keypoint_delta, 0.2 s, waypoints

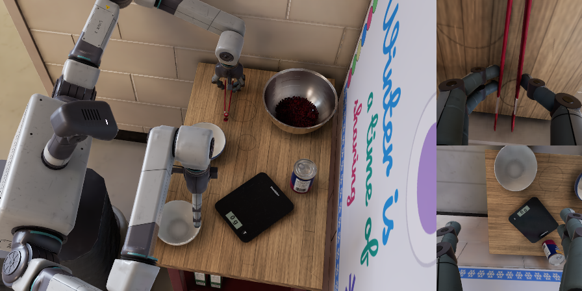R -54 1170 562, 0 100 0, 5 0 100, 126, tips 0 -75 146, 12 74 147, -12 74 147. L 28 1442 1106, 0 99 13, -100 0 3, 25, tips 0 22 146, 12 -19 147, -12 -21 147. Camera 1474, 0 86 52, 100 1 0

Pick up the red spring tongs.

R500500500 L513462493511501484486501488t500498499i500501499m500502499
